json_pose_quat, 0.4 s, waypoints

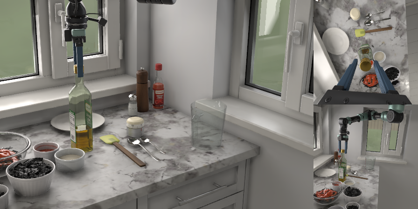R 335 283 274, 0 0 -100, -90 -43 0, 50. Camera -1191 -171 710, 94 12 -33, 14 -99 1
{"arm": {"position": [0.335, 0.283, 0.274], "rotation": [0.001, 0.846, -0.533, 0.000], "gripper": 0.050}}

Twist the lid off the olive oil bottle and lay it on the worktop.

{"arm": {"position": [0.335, 0.282, 0.271], "gripper": 0.010}}
